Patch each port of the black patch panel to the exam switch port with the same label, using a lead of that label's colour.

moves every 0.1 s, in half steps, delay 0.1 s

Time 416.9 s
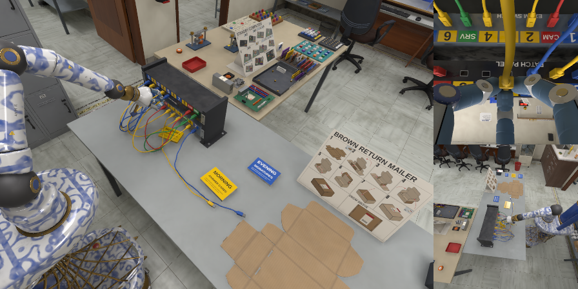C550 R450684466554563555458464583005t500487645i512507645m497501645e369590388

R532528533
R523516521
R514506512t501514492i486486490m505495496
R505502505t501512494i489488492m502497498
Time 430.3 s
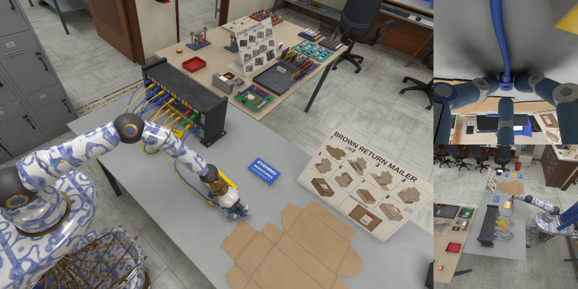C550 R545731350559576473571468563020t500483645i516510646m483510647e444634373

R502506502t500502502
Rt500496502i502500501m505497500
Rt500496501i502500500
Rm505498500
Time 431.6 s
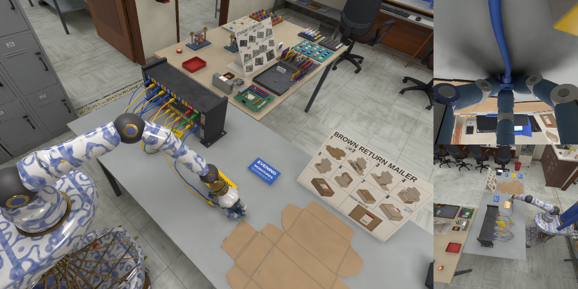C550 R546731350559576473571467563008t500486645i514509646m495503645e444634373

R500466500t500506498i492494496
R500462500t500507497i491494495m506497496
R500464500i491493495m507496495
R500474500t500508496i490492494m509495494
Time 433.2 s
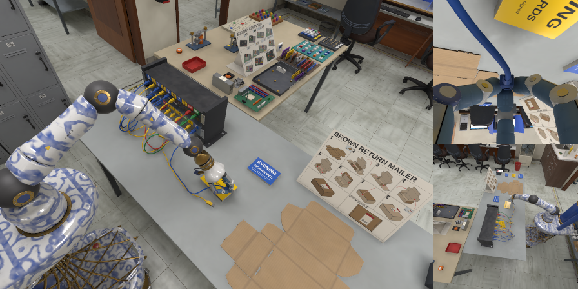C550 R528708367560576477567467566005t500487645i513508645m496502645e427613384

R416460585500494500500
R414462583500492500500
R408464578498490502500
R404468569498488502500i484486489m514492490
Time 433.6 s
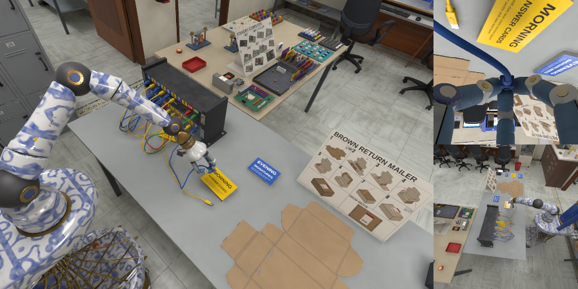C550 R510699385562576480563467570005t500487644i512508645m496502645e407605392

R395472560500484500500
R390476551500480500500
R386478549500476500500
R387480545500476502500
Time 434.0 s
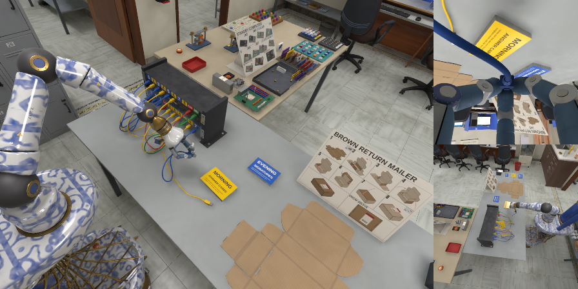C550 R486693398564576489553467578005t500487644i512508645m496502645e386597393

R389480543498478502500
R393478544498478500500
R398478549500474500500
R406476554500470500500
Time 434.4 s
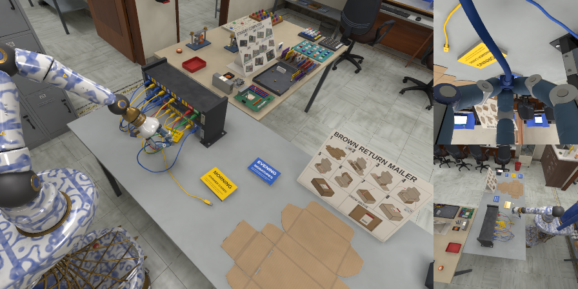C550 R463688408565576500538467586005t500487644i512508645m496502645e365590387

R431470559498464498500t501514492i484485488m513492490
R460468569499458496500
R487470581501452494500t501512494i487487491m509494494
R503472593501446492500t501511494i489488492m507495495
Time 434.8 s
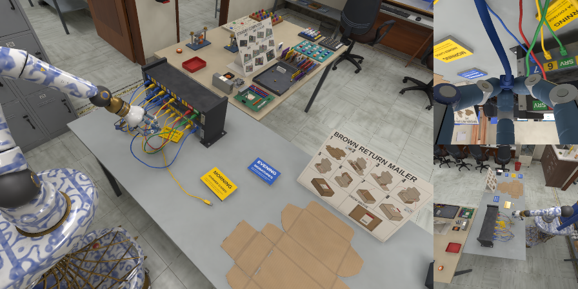C550 R450682423564575518511467594005t500487644i512508645m496502645e355585379

R512480605501444492500t501511494
R515490609503446492500t501513493i487486490m509494494
R520504602505454495500t501514492i485485489m511493492
R526516590505464497500t501515492i484485488m512492492
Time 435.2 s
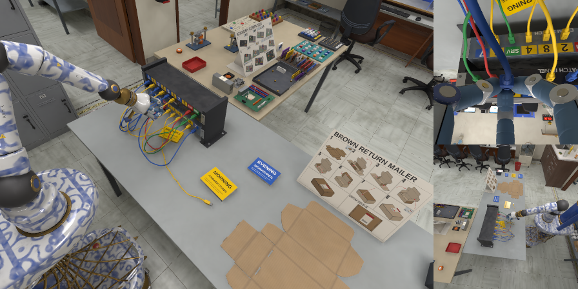C550 R452679446556571543472467590005t500487645i513508645m496502645e368581378

R534530573504478499500t501515492
R538540558502488500500t501515492
R538536544t501515492m511493492
R534526533t501515491
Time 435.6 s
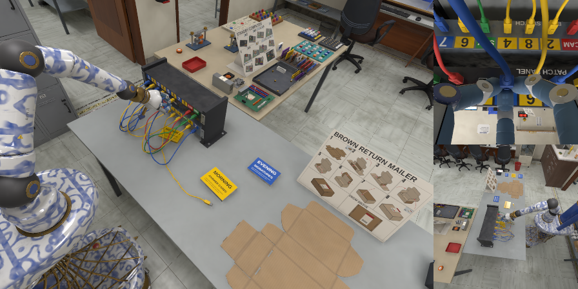C550 R459686462550570551459467585005t500487645i513508645m496501645e384587384

R521516521502500500500
R513508512
Rt501511494i489488492m503497497
R504500501t501511494
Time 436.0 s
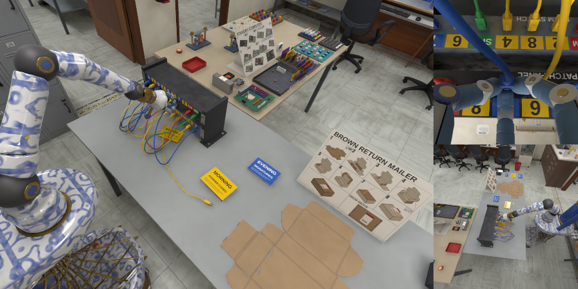C550 R463689466550570552459466585005t500487644i513508645m497502645e389592388

Rt501511494
Rt501511494
hold
hold
R503500505502500498500
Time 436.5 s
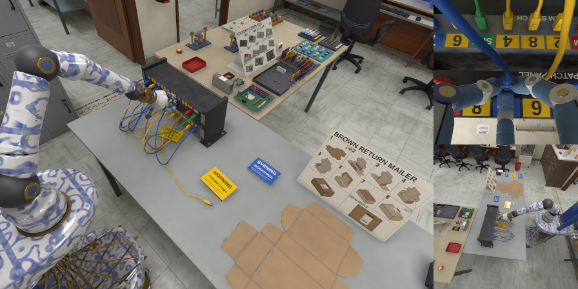C550 R463689466550570552459466585005t500487644i513508645m496502645e390592388

R509502509506500497500
R512502514506500497500
R514500514506500499500
R512500514
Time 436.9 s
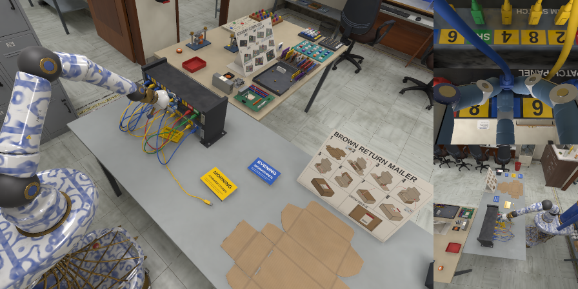C550 R465689468551567554459463583005t500487644i513508645m496502645e390594390

R511500512
R509500509
R507500507t501513493i487486490m505496497
R505502505t501514492i485485488m507495496
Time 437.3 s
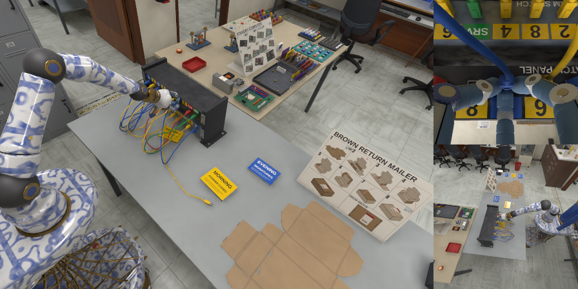C550 R467689470551566555459463583005t500487644i513508645m496502645e392595391

Rt501516491i483484487m509494495
Rt501516491m508494495
Rt501515492
Rt501511494i486489491m506496496
R500500500t500504498i495496497m502499499
R498500498t500499500i501500500m499500500
